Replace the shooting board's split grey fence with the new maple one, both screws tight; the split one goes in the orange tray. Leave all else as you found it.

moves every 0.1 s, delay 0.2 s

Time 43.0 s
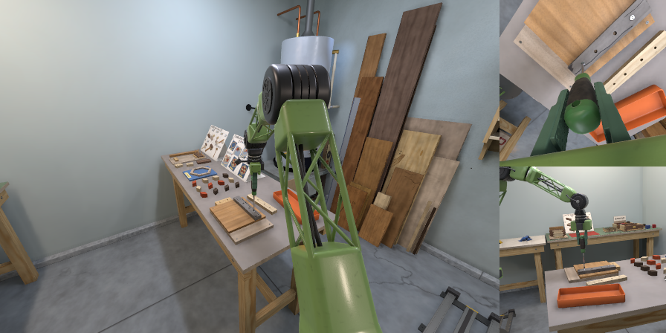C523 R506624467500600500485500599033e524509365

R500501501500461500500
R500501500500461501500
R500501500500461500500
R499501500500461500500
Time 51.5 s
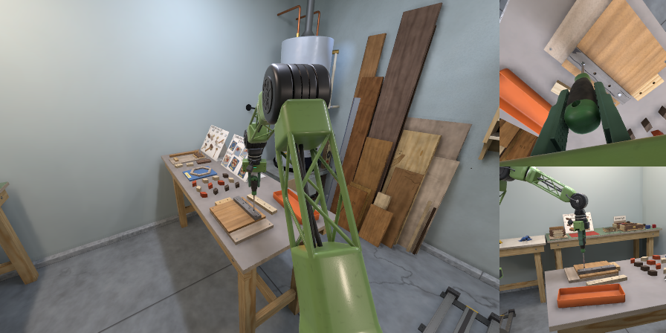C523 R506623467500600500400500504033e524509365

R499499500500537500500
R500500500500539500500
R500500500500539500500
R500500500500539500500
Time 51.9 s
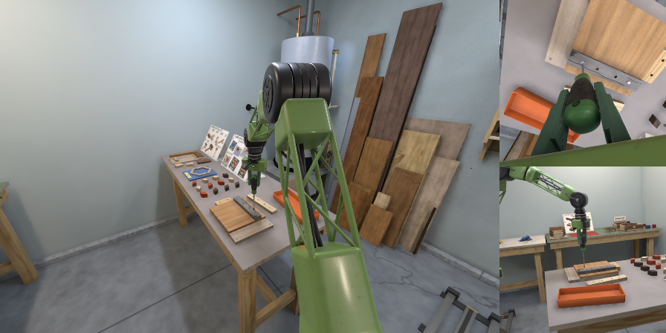C523 R506622467500600500408500540033e524509364

R500499500500539500500
R500499500500539500500
R500500500500539500500
R500500500500539500500
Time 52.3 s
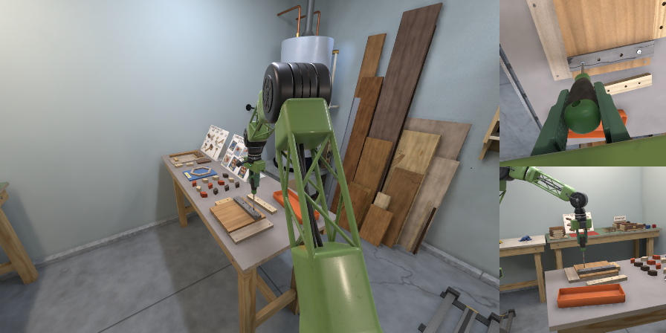C523 R506622467500600500447500585033e524509364

R500500500500539500500
R500500500500538500500
R500500500500538500500
R500500500500539500500
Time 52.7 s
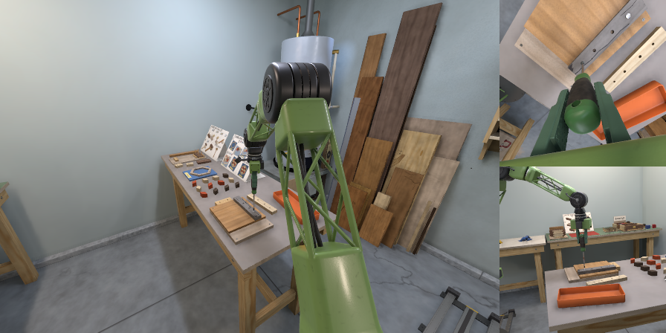C523 R506622467500600500505500600033e524509364

R500500500500539500500
R500500500500539500500
R500499500500539500500
R500499500500539500500
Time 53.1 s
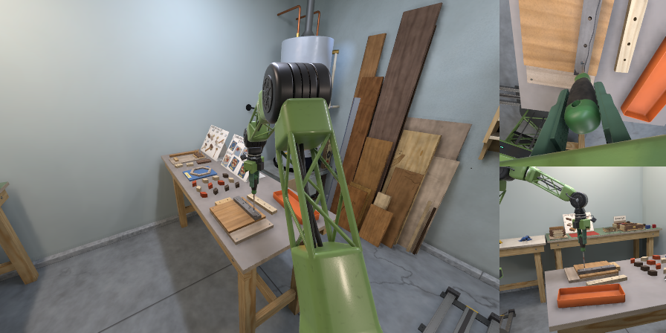C523 R506622467500600500561500579033e524509364

R500500500500539500500
R500500500500539500500
R500500500500539500500
R500500500500538500500
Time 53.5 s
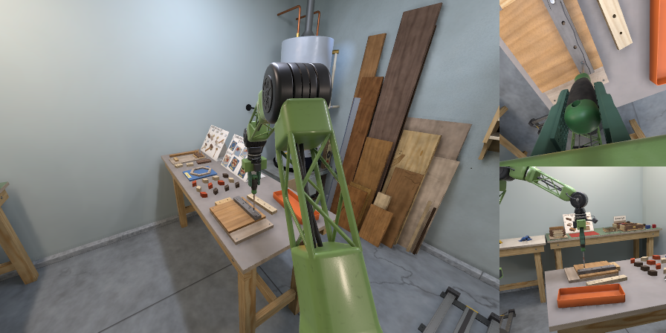C523 R506622467500600500595500530033e524509364

R500500500500538501500
R500499500500539501500
R500499500500539500500
R500500500500539500500
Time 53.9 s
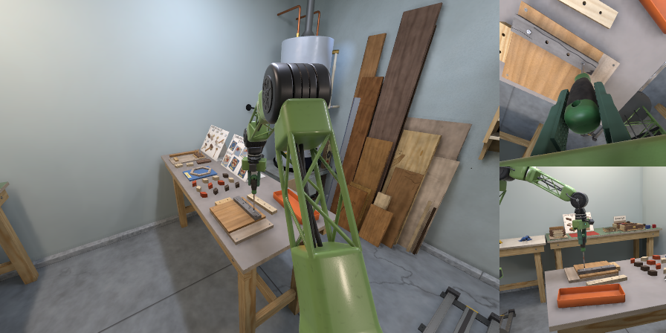C523 R506622467500600500596500472033e524509364

R500500499500539500500
R500499500500539500500
R499500500500539500500
R500500500500539500500
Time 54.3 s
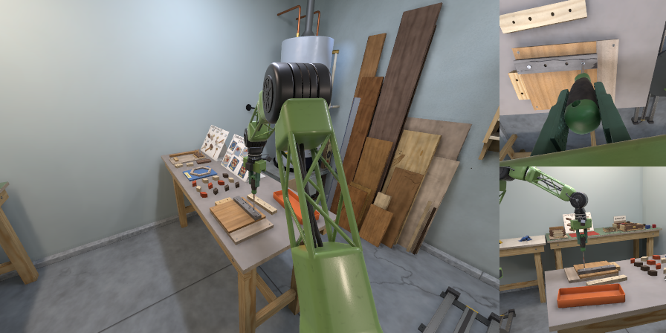C523 R506622467500600500562500422033e524509364

R500500500500539500500
R500501500500531500500
R500505500500515500500
R500506500500496500500
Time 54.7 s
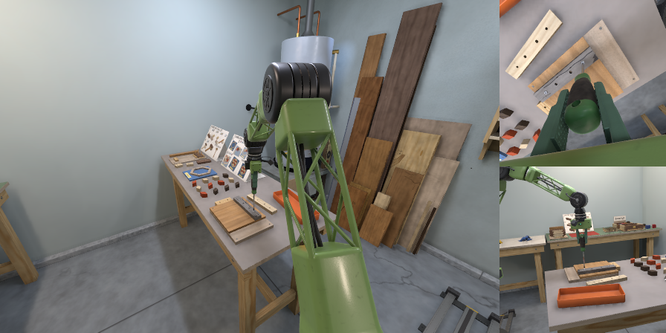C523 R506622467500600500507500400033e524509364

R500504500500477500500
R500501500500465500500
R500501500500461500500
R500501500500460500500
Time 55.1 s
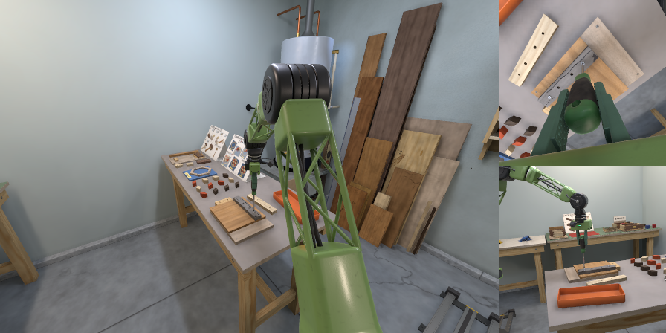C523 R506623467500600500509500400033e524509365

R500501500500459500500
R500501500500459500500
R500501500500459500500
R500501501500459500500
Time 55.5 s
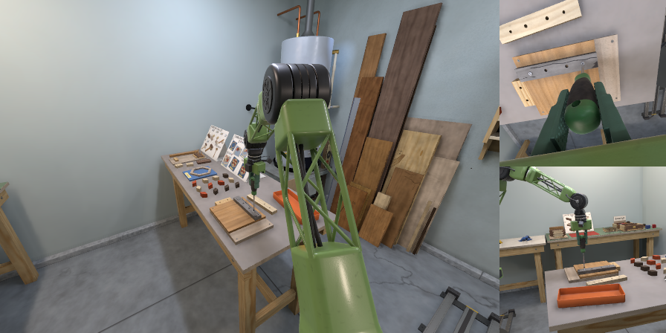C523 R506623467500600500565500424033e524509365

R500501501500459500500
R500501500500459500500
R500501500501460500500
R500501500500460500500
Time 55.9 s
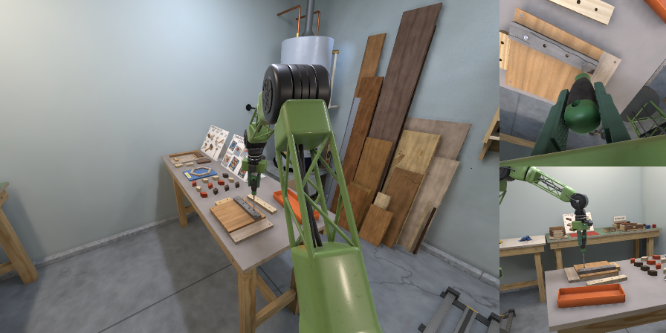C523 R506623467500600500597500477033e524509365

R500501501500459500500
R500501501500459500500
R500501500501460500500
R500501500501461500500
